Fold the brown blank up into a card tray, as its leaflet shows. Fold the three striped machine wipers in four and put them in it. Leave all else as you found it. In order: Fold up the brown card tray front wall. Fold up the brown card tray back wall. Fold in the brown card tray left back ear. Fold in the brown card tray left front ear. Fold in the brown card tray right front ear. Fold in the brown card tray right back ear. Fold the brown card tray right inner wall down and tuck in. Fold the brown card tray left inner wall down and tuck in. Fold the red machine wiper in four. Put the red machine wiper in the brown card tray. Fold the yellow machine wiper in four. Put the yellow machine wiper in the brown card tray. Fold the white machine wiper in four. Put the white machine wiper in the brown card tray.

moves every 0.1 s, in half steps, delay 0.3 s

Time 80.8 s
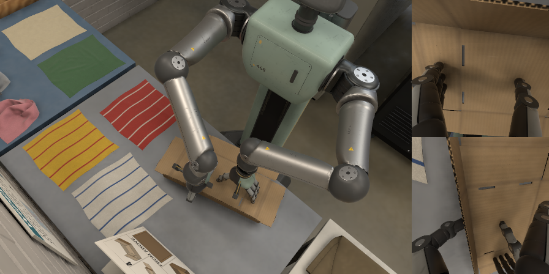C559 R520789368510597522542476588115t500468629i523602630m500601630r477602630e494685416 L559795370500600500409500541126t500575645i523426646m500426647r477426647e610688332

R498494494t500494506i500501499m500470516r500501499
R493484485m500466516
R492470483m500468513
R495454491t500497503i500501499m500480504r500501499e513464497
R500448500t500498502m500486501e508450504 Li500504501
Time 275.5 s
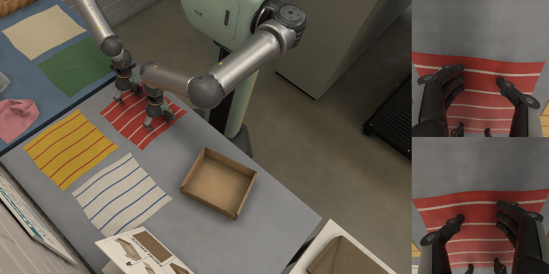C559 R444793468500600500566500575059t500461645i523538646m500538646r477538646e402679512 L478793438500600500434500425059t500539645i523462646m500462647r477462647e520680393

R503504500 L503504500
R503504500 L503504500
R503504500 L503504500
R503504500 L503504500
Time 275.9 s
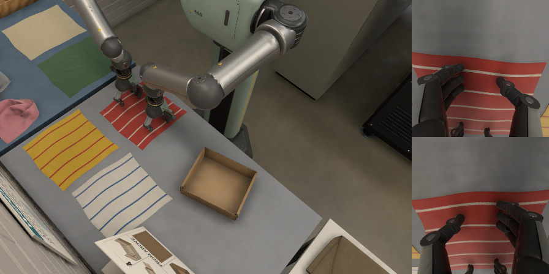C559 R444794468500600500566500575059t500461645i523538646m500538646r477538646e402680511 L478794438500600500434500425059t500539645i523462646m500462647r477462647e519680393

hold
hold
Rt500503500i500497500m500497500r500497500 Lt500496500i500503500m500503500r500503500
Rt500505500i500495500m500495500r500495500 Lt500495500i500505500m500505500r500505500
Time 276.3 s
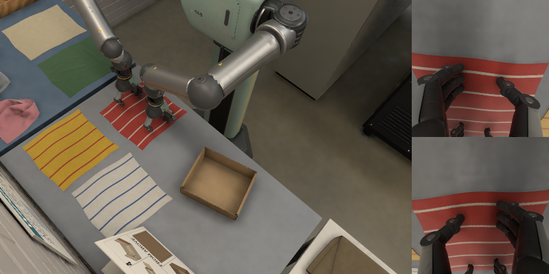C559 R444795468500600500566500575059t500461645i523537646m500538646r477538646e402680511 L478795438500600500434500425059t500539645i523462646m500463647r477462646e519681393

R500504500 L503504500t500495500
R500504500t500505500m500495500r500495500 Lt500495500i500505500m500505500r500505500
Rt500505500i500496500m500496500r500495500 L502504499t500495500i500505500m500505500r500505500
Rt500505500i500496500m500496500 Lt500495500i500505500m500505500r500505500
Rt500505500m500496500r500496500 L502504499t500495499i500505500m500505500
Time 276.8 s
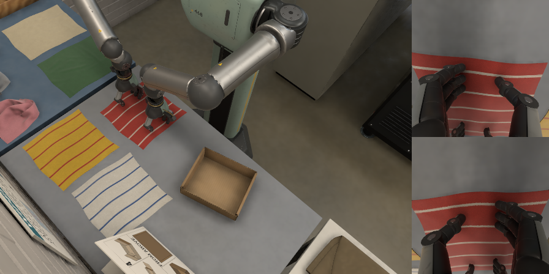C559 R444795468500600500566500575054t500463645i523535646m500535646r477534646e402680511 L478795438500600500434501425053t500536645i523465646m500466646r477465646e519681393

Rt500505500i500496500m500496500r500496500 Lt500495499i500504500m500505500r500504500
Rt500505500i500496501m500496501r500496501 Lt500495500i500504500m500505500r500504500
Rt500505500m500496501r500496501 Lt500496500i500504500r500504500
Rt500505500i500496500m500496500r500496500 Lt500496500i500504500m500504500r500504500
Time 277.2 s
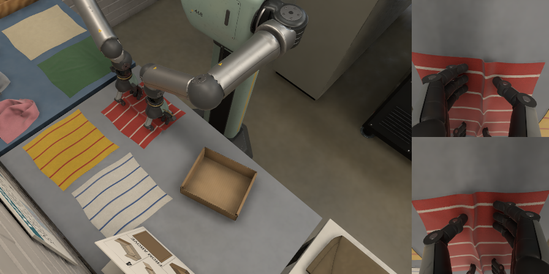C559 R444795468500600500566500575046t500467645i523531646m500531646r477530646e402680511 L478795438500600500434500425044t500532645i523470646m500470646r477470646e519681393

R500504500t500505500i500496500m500495500r500495500 Lt500495500i500504500m500504500r500504500
Rt500505500i500496500m500495500r500495500 Li500504500m500504500r500504500
Rt500505500i500496500m500496500r500495500 Lt500496500i500504500m500504500r500504500
Rt500505500i500496500m500496500r500495500 Lt500496500i500504500m500504500
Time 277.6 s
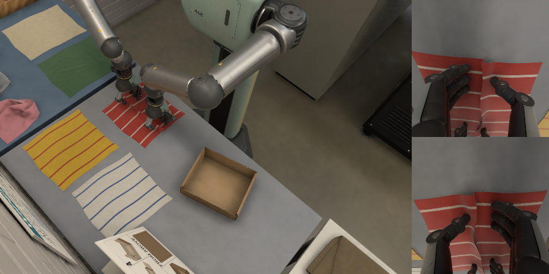C559 R444795468500600500566500575037t500472645i523528646m500527647r477526647e402680511 L478795438500600500434500425035t500527645i523474646m500475646r477474646e519681393

Rt500504500m500496500r500495500 Lt500496501i500504501m500504501r500504501
Rt500504500i500496500m500496500r500495500 Lt500496501i500504501m500504501
Rt500504500m500496500r500495500 L503506500t500496500i500504500m500504500r500504500
Rt500504500i500497500m500496500r500496500 Lt500495500i500505500m500505500r500505500
